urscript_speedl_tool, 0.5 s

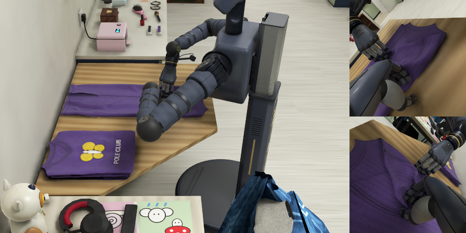R -4 1116 1796, -9 100 -3, -12 -4 -99, 18, tips 15 30 125, 21 61 126, 4 64 125, -12 63 122, -28 67 109. L -30 1122 1611, 0 100 1, -36 1 -93, 30, tips 15 -25 124, 21 -69 125, 4 -70 125, -12 -70 121, -27 -72 110. Base. Camera 1859, 1 57 82, 100 -2 0

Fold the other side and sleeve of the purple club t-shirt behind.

speedl(in_tool([0.000, 0.012, -0.001, 0.00, 0.00, 0.00]), a=5) # right
rq_move(255) # right
set_thumb([0.000, 0.014, 0.000]) # right
set_index([0.000, -0.019, 0.000]) # right
set_middle([0.000, -0.016, 0.000]) # right
set_ring([0.000, -0.017, 0.000]) # right
set_little([0.001, -0.016, 0.000]) # right
speedl(in_tool([0.000, 0.000, 0.000, 0.00, 0.00, 0.00]), a=5) # left
rq_move(165) # left
set_thumb([0.000, 0.000, 0.000]) # left
set_index([0.000, 0.000, 0.000]) # left
set_middle([0.000, 0.000, 0.000]) # left
set_ring([0.000, 0.000, 0.000]) # left
set_little([0.000, 0.000, 0.000]) # left
set_base([0.000, 0.000, 0.000])
